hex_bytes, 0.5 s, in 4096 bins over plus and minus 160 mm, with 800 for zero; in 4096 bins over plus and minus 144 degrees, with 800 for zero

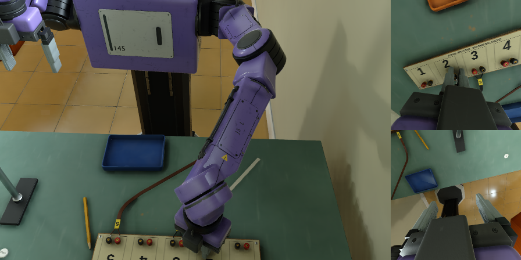R -357 452 611, 0 100 0, -99 0 10, 94. L 9 685 298, -1 100 0, -85 0 52, 13. Base. Camera 722, -1 74 67, 100 1 0

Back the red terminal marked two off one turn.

8008008008008008000007E580974A7FE8008C0CCD800800800
